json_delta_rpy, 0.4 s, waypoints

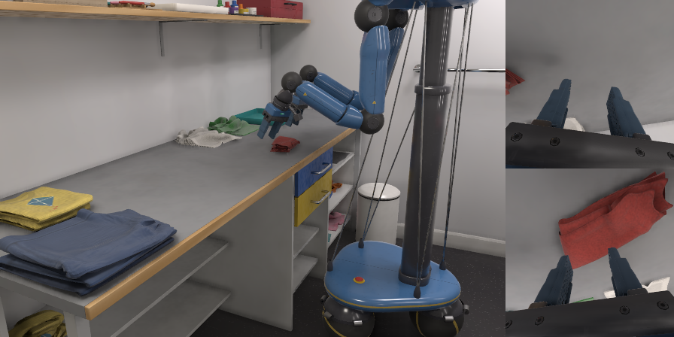R 443 24 902, 31 2 -95, 15 99 7, 49. L 425 327 911, 45 0 -89, 34 92 17, 50. Base. Camera -278 1806 1273, 44 -85 -29, -89 -45 -2

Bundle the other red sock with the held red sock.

{"right": {"position": {"x": 10.4, "y": -66.9, "z": 1.0}, "rotation": {"roll": 0.3, "pitch": 0.1, "yaw": -4.4}}}
